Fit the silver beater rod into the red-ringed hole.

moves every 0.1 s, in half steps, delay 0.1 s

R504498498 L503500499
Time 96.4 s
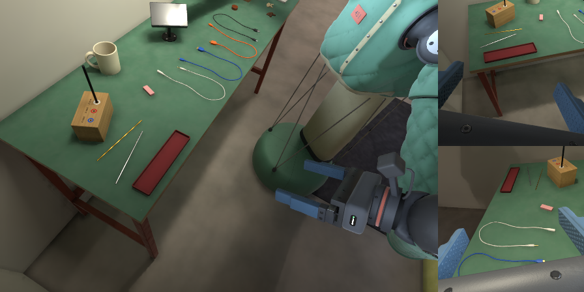C556 R497608490487537408401497513110e577634633 L546600304430549552569526567110e665667303

L490504508498502499500
L472510523492502498500
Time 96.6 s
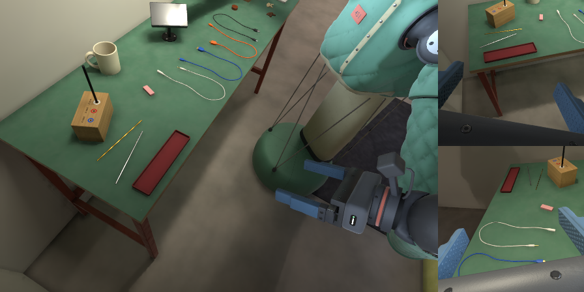C556 R497608490487537408401497513110e577634633 L546601305430549552569526567110e665667303

L450516540487504494500
R502498501 L432522554484506492495
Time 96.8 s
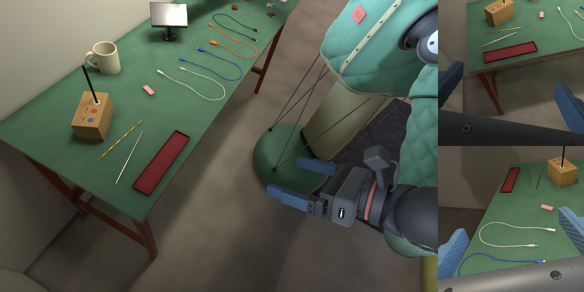C556 R497608490486537408401497514110e577634633 L543602307431551552570527566110e663666302

L420528562479508492500
L419530563477508491495e420480508
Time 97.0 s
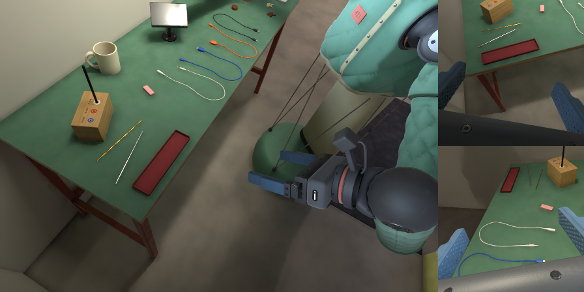C556 R496608490487537408401497514110e577634633 L534605314435557549573530562105e658664302

L418532565477510491500
L419532563477510491493
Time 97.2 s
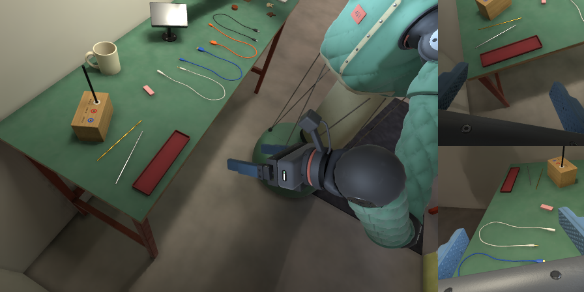C556 R496608490487537408401498513110e577634633 L525608321438564546576532557100e651661302

L419534563476510490500
R504496498 L420534562476508490492
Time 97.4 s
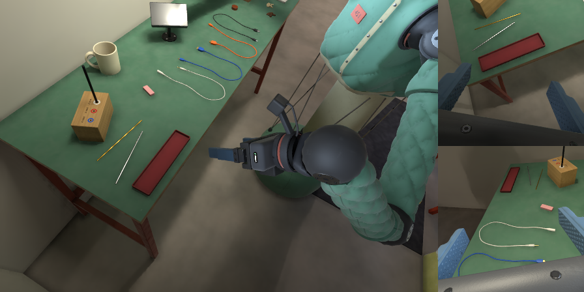C556 R496608490487537408401498513110e577634633 L516612327443570543579534551093e644659303

L420534562473508491500
L420536559473510491491
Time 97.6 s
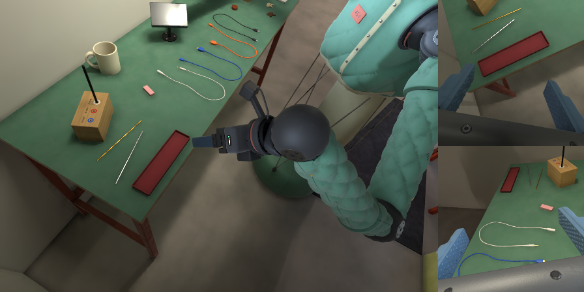C556 R496608490487537408401497514110e577634633 L508616334447575539582535546085e635656304

L419538561471512490500
L421540557471512487489
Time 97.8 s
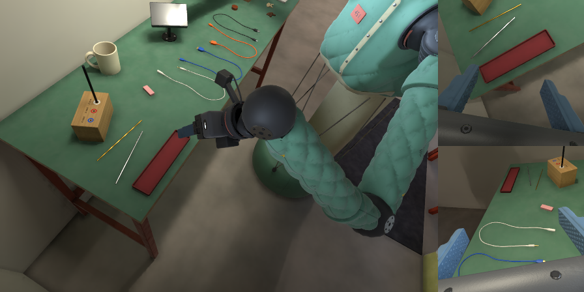C556 R496608490486537408401497514110e577634633 L498620340451581533585536539076e627654307

L422542555469512486500
R504496500 L421544553466512486491
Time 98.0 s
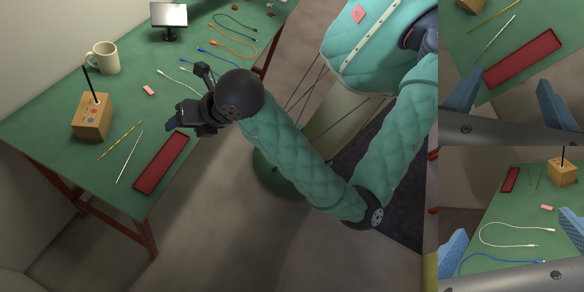C556 R496608490487537408401497514110e577634633 L490624347457587526588535531065e618650310

L426546549466512486500
L430546546466514486492
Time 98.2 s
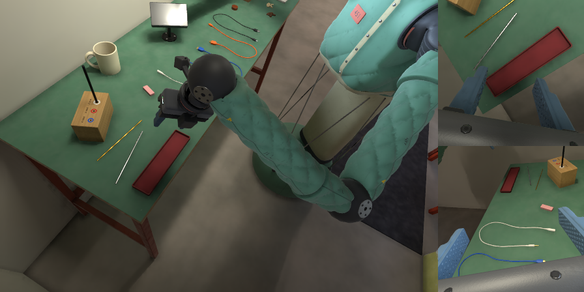C556 R496608490487537408401498514110e577634633 L481629352462591517591534522056e609647314

R503498499 L438546537466514486500
L443546533463514487495
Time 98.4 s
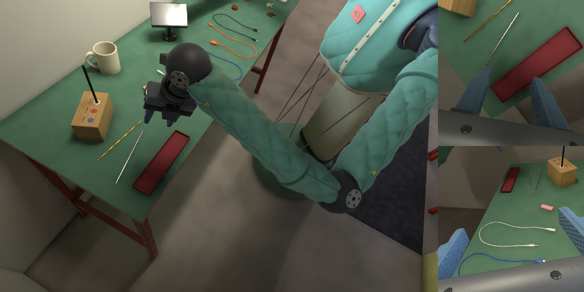C556 R496608490487537408401498513110e577634633 L476633356467594510593532516048e601643318

L448546527463512487500
L453546523464512485500
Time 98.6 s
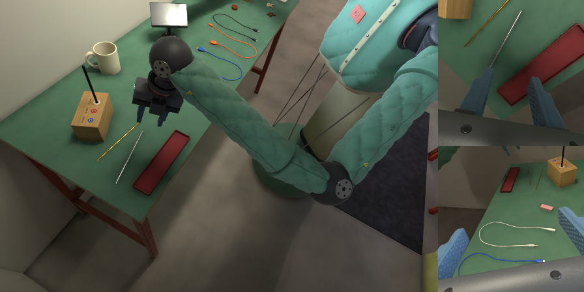C556 R496608490487537408401497514110e577634633 L468640360473596496596527505043e594640322

L461546514466514486500
L467546508466514486500
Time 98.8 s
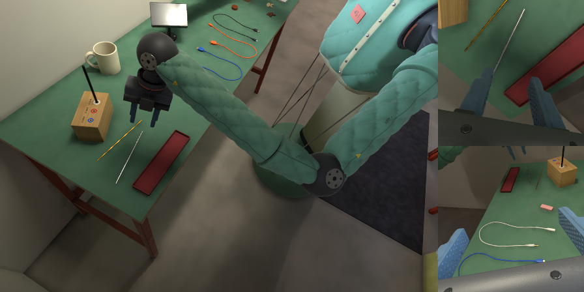C556 R496608490487537408401498514110e577634633 L463645362478596485598522498043e588636327

L473546502464514485500
L478544501466512486500e456474541
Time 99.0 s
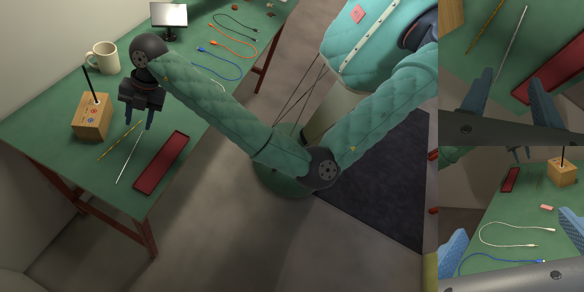C556 R496608490487537408401497514110e577634633 L459650363482595474598516490043e584634330

L484540495468512487500
L492534490472510488500
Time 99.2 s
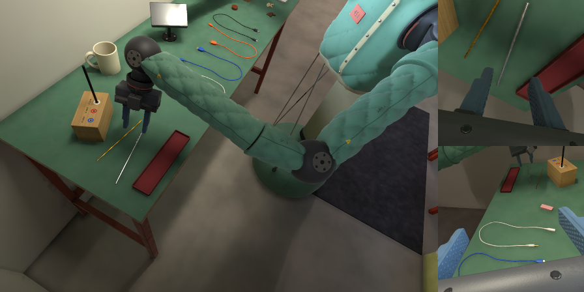C556 R496608490487537408401498514110e577634633 L457655363485592463598510484043e580631333

L496526491477510491500
L501520491484508495500
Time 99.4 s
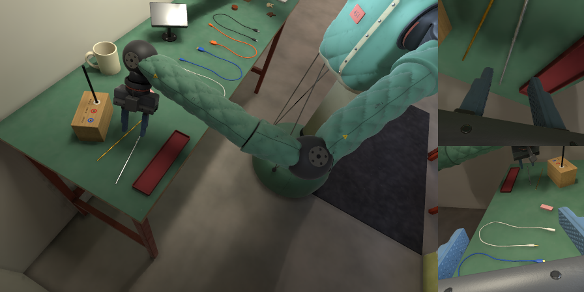C556 R496608490487537408401498514110e577634633 L456658362488589455598503480043e578630335

L502512492490504497500
hold
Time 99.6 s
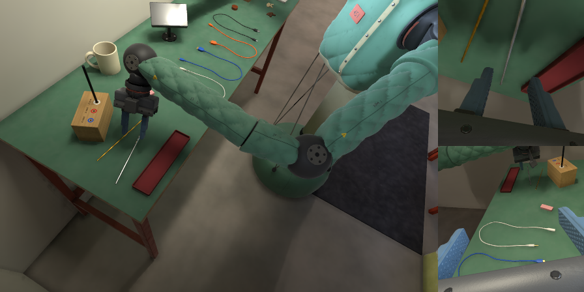C556 R496608490487537408401498514110e577634633 L456660362488587451597501478043e578629335

L503498499
hold
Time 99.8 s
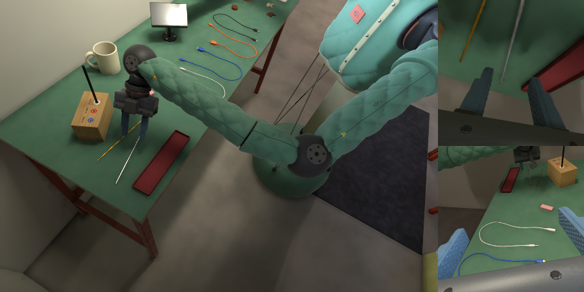C556 R497608490486537408401497514110e577634633 L456661361489586450597500477043e578629336

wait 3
L505498499
hold
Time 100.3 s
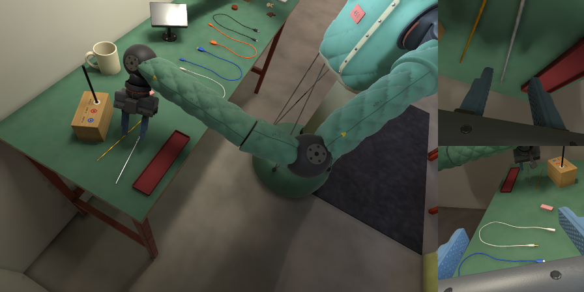C556 R496608490487537408401497514110e577634633 L456661361489586450597500477043e578629336

hold
L503496499
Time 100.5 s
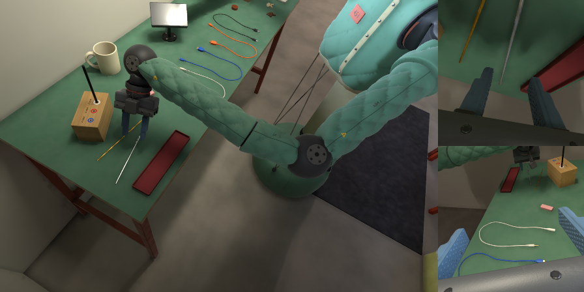C556 R496608490487537408401498513110e577634633 L456661361489586450597500478043e578629336

hold
L500502496500500500485
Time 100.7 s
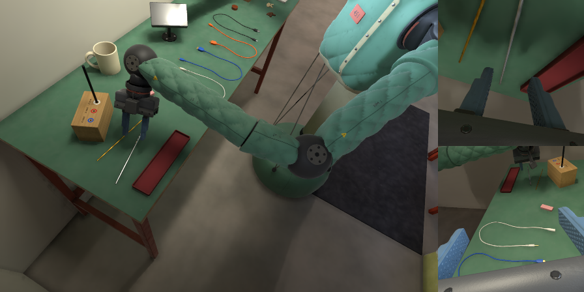C556 R496608490487537408401497513110e577634633 L456661361489586450597500478043e578629336

L495518485
L491534473
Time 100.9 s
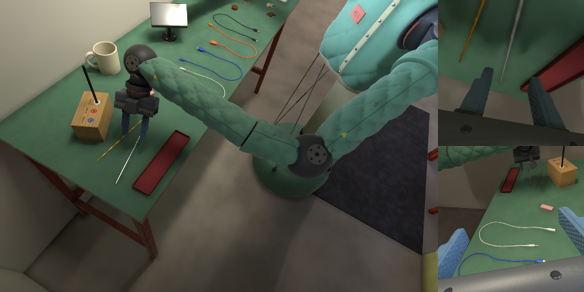C556 R497608490487537408401497513110e577634633 L456661361489586450597500478043e578629336

L489546465
L487550464
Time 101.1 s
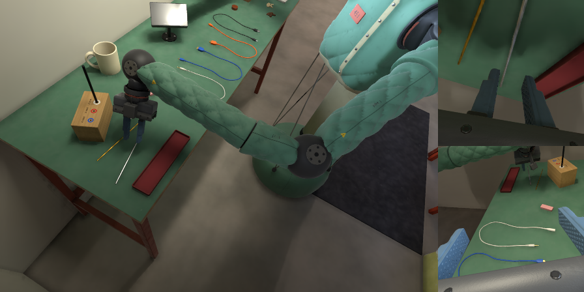C556 R496608490487537408401497513110e577634633 L455664359489586450597500478028e578630336

L491542469e488508521
L495530478e489504519
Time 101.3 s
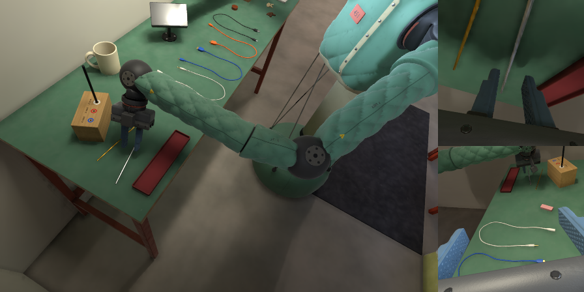C556 R496608490487537408401498514110e577634633 L453670355489586450597499478028e578632336

L499518486
L501512491
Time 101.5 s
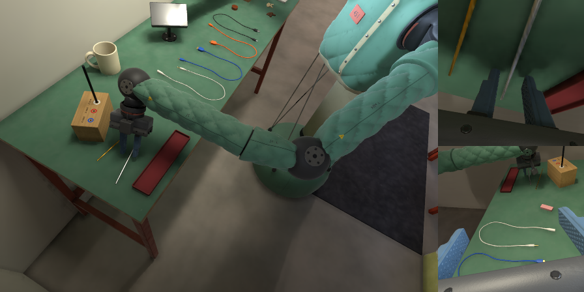C556 R496608490487537408401498514110e577634633 L452674352489586450597499478028e579632336

L501506494
hold
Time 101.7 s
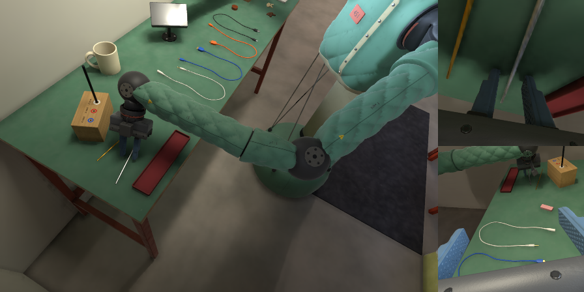C556 R496608490487537408401497514110e577634633 L452675351489586450597500478028e579633336

L503502499500500500472
hold
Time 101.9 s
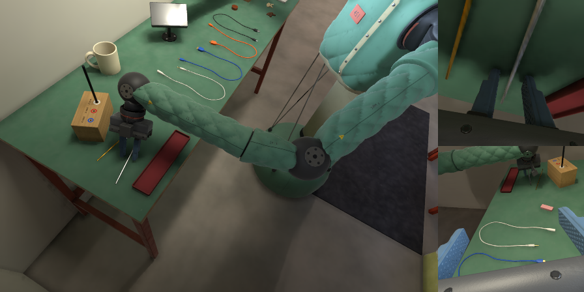C556 R497608490487537408401497513110e577634633 L452675351489586450597500478028e579633336

hold
hold
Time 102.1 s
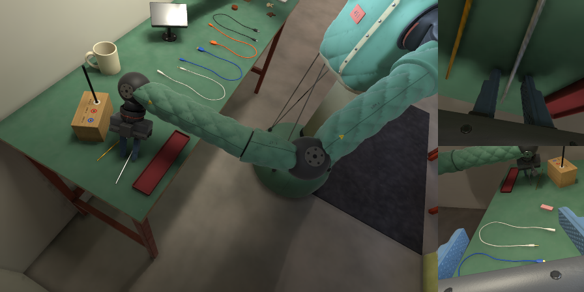C556 R496608490487537408401497513110e577634633 L452675351489586450597500477016e579633336

hold
hold
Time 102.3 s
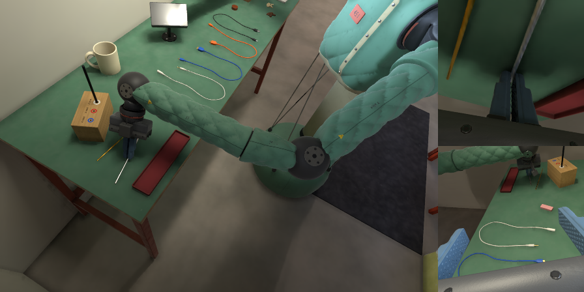C556 R496608490487537408401498514110e577634633 L452675351489586450597500478004e579633336

hold
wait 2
L504484498507496504500
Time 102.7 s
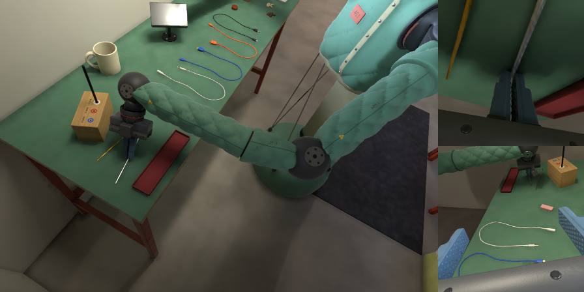C556 R497608490487537408401497513110e577634633 L452675351489586450597500477004e579633336

L504466498515490507500
L504444498523484512500
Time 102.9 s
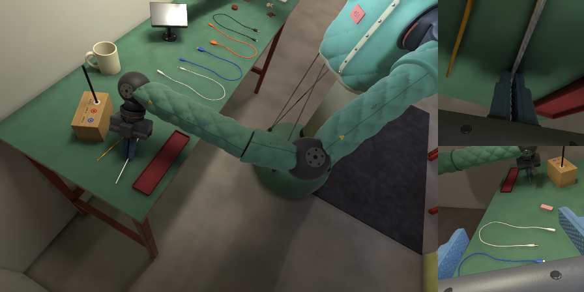C556 R496609490487537408401498513110e577634633 L452674351488587452598502480004e579633336

L504434500528480512500
R505496499 L506428501531478514500e496490502
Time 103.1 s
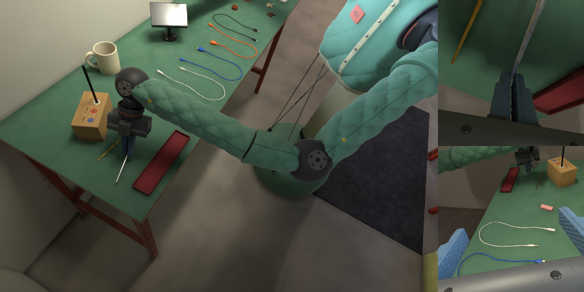C556 R496608490487537408401498514110e577634633 L452668351487590459599508486004e580633335

L505432503530480516500
L503440502530480516500
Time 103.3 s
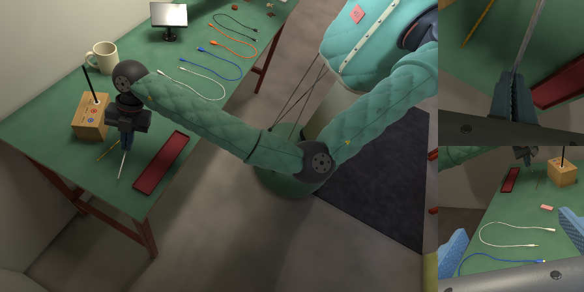C556 R497608490486537408401497514110e577634633 L452661351485594468599514495004e581632333

L503442502533478515500
L502446504531478514500
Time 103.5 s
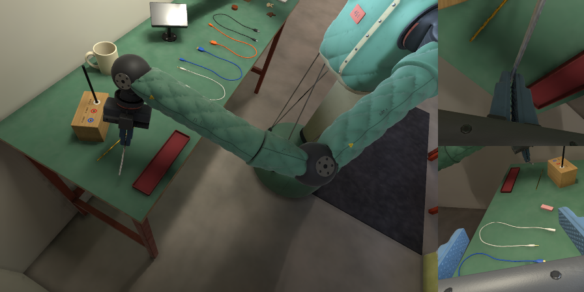C556 R497608490486537408401497514110e577634633 L453655352482596478598519504004e582632332

L504450505530480516500
L505452508530480516500
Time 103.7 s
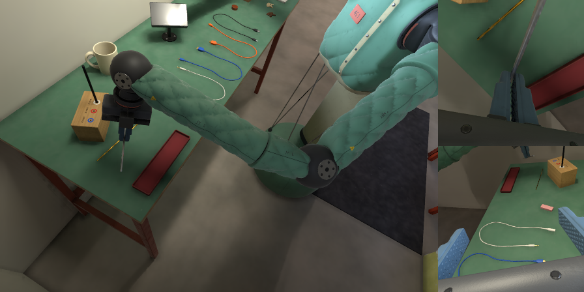C556 R497608490487537408401497513110e577634633 L452649352478597487596523514004e583633331

L506454506531478514500e499508506
L504458509531478514500
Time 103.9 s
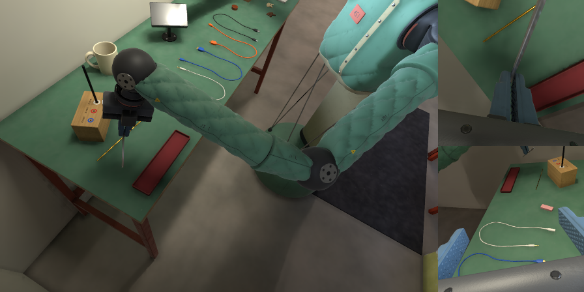C556 R497608490487537408401497513110e577634633 L453645353474596496593527524004e584635330

L502460508530478516500
L504466509531480514500
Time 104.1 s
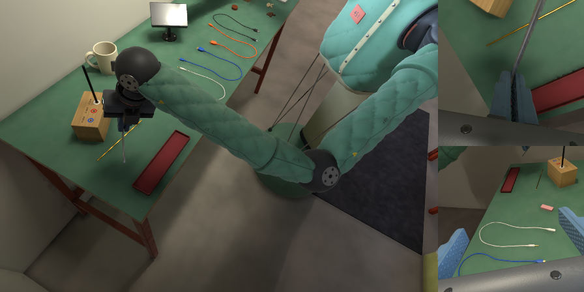C556 R497608490487537408401497513110e577634633 L453640354468595504589528535004e586636330

L504470512531480514500
L504472512530480516500
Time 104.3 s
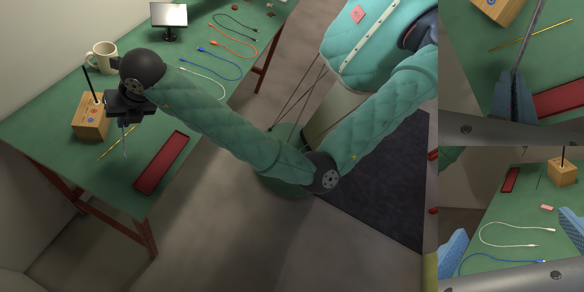C556 R497608490487537408401497513110e577634633 L453638355464593510586528542004e587639330

L504474512530478516500
L503474511530478516500
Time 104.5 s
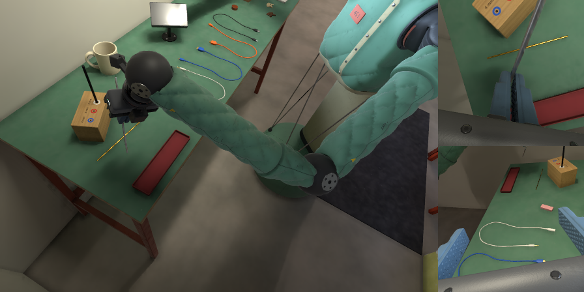C556 R497608490487537408401497513110e577634633 L453635356458589518581528551004e589643330

L503478514531478514500
L503482514531480514500
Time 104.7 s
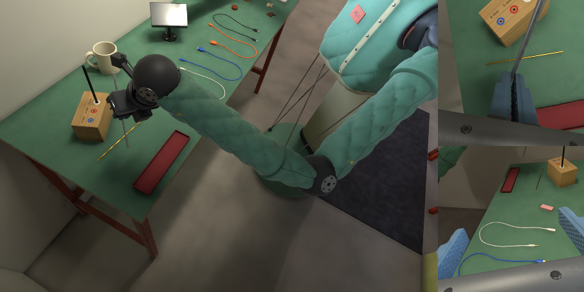C556 R497608490487537408401497513110e577634633 L453632358452585523575526561004e590647331

L504484516530480516500
L504488516530480516500e512544526
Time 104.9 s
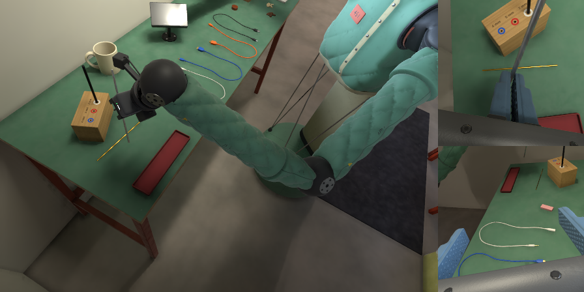C556 R497608490487537408401497513110e577634633 L453630359445578530568521571004e592652333

L503490518530478516500e511546528
L503492518531478514500e510548534
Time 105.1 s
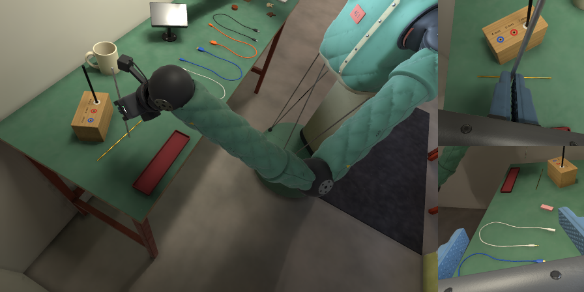C556 R497608490487537408401497513110e577634633 L454629361438571533561517577004e594657335

L503496518531480514500
L502496515528482515500
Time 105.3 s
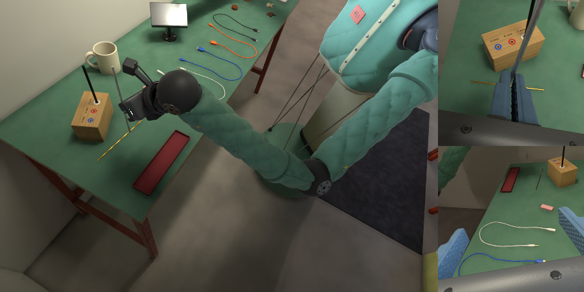C556 R497608490487537408401497513110e577634633 L454629364432564536554511584004e596662337

L501498514522484514500
L501498510517486510500
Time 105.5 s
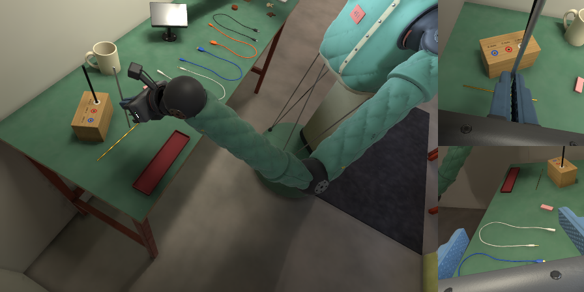C556 R497608490487537408401497513110e577634633 L454629365427557537548505588004e598667341

L503498507513492506500
L503498502507496504500
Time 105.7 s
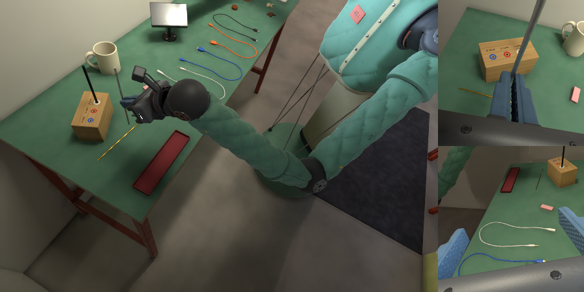C556 R497608490487537408401497513110e577634633 L453629366423553537544501590004e600671344

hold
L503498499
